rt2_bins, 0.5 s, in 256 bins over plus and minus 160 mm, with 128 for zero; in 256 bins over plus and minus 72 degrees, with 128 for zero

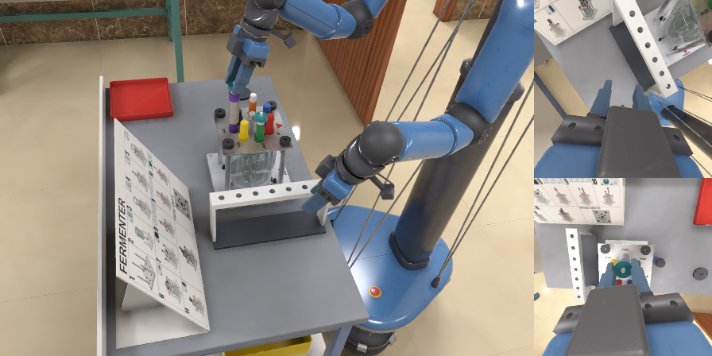R 587 -3 321, 31 6 -95, 20 -98 0, 29. L 477 298 229, 33 -28 -90, -65 -76 0, 40. Base. Camera 778 896 959, -21 -66 -72, -97 24 7

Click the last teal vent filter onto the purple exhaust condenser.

0 128 128 134 127 128 128 146 128 128 128 128 128 128 147 128 128 128
